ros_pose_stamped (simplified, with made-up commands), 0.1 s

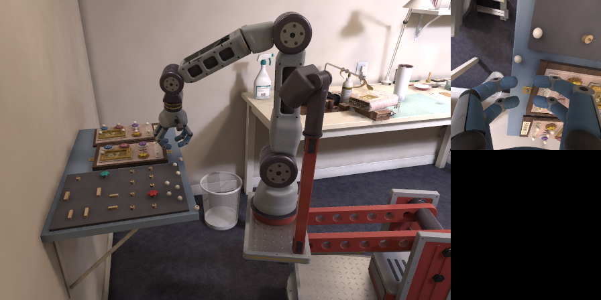R 685 -34 870, 10 -16 -98, 86 51 1, 22, tips 18 -19 131, 18 19 130, -18 19 131, -18 -19 131. Base. Camera 387 1019 1382, 9 -89 -44, -99 -11 0
pose: {position: {x: 0.6850, y: -0.0343, z: 0.8698}, orientation: {x: 0.491, y: 0.866, z: -0.043, w: 0.085}}
gripper: {position: 0.0220}
thumb: {thumb_x: 0.0180, thumb_y: -0.0191, thumb_z: 0.1309}
index: {index_x: 0.0184, index_y: 0.0189, index_z: 0.1305}
middle: {middle_x: -0.0184, middle_y: 0.0187, middle_z: 0.1308}
ring: {ring_x: -0.0184, ring_y: -0.0188, ring_z: 0.1305}
base: {forward: 0.0000, left: 0.0000, turn_left: 0.000}

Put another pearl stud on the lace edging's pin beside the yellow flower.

pose: {position: {x: 0.6665, y: -0.0267, z: 0.8580}, orientation: {x: 0.466, y: 0.876, z: -0.055, w: 0.112}}
gripper: {position: 0.0219}
thumb: {thumb_x: 0.0180, thumb_y: -0.0191, thumb_z: 0.1302}
index: {index_x: 0.0184, index_y: 0.0186, index_z: 0.1304}
middle: {middle_x: -0.0184, middle_y: 0.0188, middle_z: 0.1307}
ring: {ring_x: -0.0184, ring_y: -0.0185, ring_z: 0.1304}
base: {forward: 0.0002, left: 0.0001, turn_left: 0.000}
